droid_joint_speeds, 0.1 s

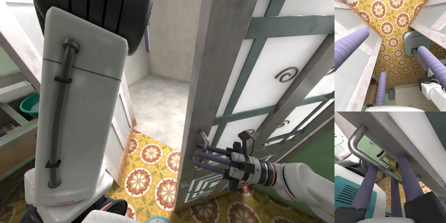R joints 82 64 94 141 -7 -27 -75, 345 53 1061, -17 98 -5, 99 17 0, 48. L joints 153 -9 -52 66 73 -127 4, 556 442 1279, 0 0 -100, 0 -100 0, 116. Torso joints 640. Camera 128 41 1407, 66 37 -66, 49 -87 0

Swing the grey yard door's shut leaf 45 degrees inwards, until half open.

[0.00, 0.01, 0.00, 0.00, 0.01, -0.01, 0.00, 0.57, 0.00, 0.00, 0.00, 0.00, 0.00, 0.00, 0.00, 0.00, 0.000]
